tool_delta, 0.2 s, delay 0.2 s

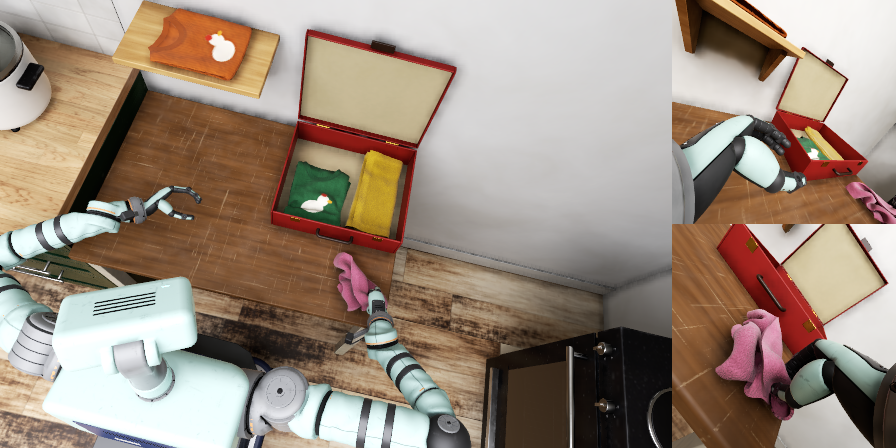R 249 1200 272, 9 97 21, 6 -22 97, 6, tips 12 33 103, 14 52 104, 3 51 104. L -232 1045 463, 92 32 -22, -23 0 -97, 37, tips 12 -14 105, 18 -64 105, 3 -63 105. Base. Camera 2036, 11 92 38, 99 -12 0

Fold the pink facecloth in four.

R499510475501501500494t504524488i502481492m501491496 L500500500500500500501t500501500i500500500m500500500 B500500500
